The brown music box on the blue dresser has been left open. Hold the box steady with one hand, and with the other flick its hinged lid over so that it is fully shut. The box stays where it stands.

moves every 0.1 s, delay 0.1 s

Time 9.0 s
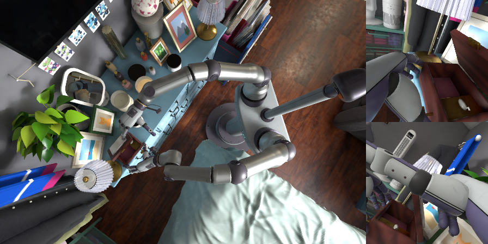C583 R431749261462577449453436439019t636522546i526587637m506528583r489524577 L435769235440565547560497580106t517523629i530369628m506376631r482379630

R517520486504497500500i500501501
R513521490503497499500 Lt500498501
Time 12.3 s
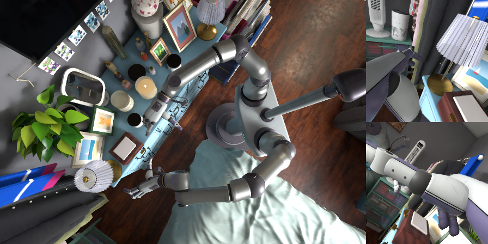C583 R460733267464580452455440434019t636522546i526587638m506528583r489524577 L444744215440565547560497580106t516541615i532355614m506354615r479354611

hold
hold
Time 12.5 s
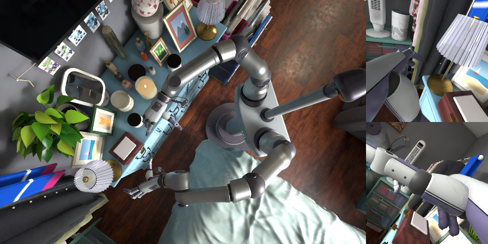C583 R460733267464580452455440434019t636522546i526587638m505528583r489524577 L444744215440565547560497580106t516541615i532355614m505354615r479354611

hold
hold
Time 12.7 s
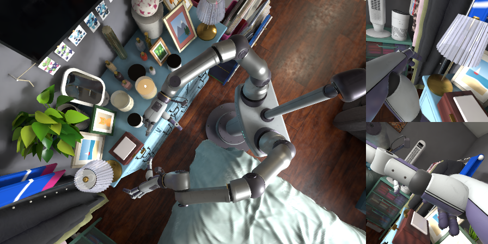C583 R460733267464580452455440434019t636522546i526587638m506528583r489524577 L444744215440564547560497580106t516541615i532355614m506354615r479354611

hold
hold
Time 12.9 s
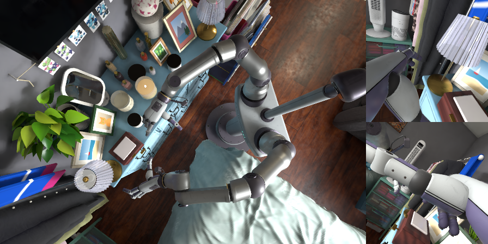C583 R460733267464580452455440434019t636522546i526587638m505528583r489524577 L444744215440564547560497580106t516541615i532355614m506354615r479354611

hold
hold
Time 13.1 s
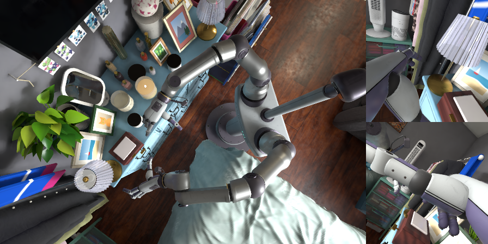C583 R460733267464580452455440434019t636522546i526587638m505528583r489524577 L444744215440564547560497580106t516541615i532355614m506354615r479354611

done
